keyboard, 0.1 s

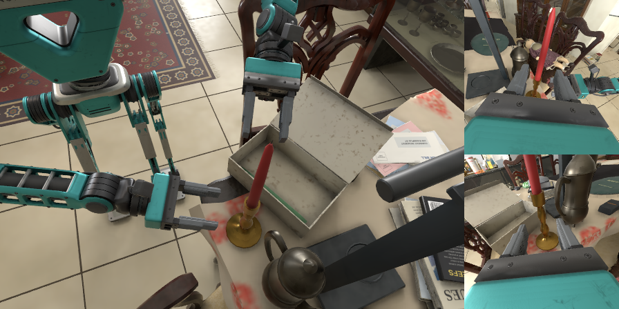R -8 536 205, 98 20 -5, -5 0 -100, 58. L 78 379 283, -11 30 -95, -99 -1 12, 52. Camera 662, 5 85 53, 100 -6 0

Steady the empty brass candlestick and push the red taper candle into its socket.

esc
